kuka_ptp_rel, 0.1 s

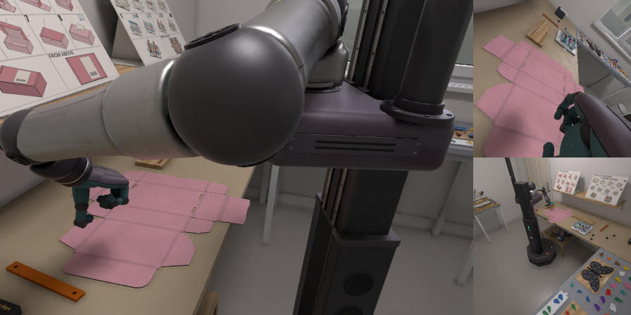R joints -67 99 -67 101 64 68 93, 414 11 902, -2 0 -100, -44 -90 0, 24, tips 16 19 106, 16 74 108, 6 44 74, -10 40 66, -21 39 59. Torso joints 871. Base. Camera 216 560 1294, -9 -90 -42, -99 7 7

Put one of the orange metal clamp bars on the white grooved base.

PTP_REL {A1 1.77, A2 1.48, A3 -0.16, A4 -4.90, A5 -0.41, A6 0.75, A7 2.87}
GRIP(24.6)
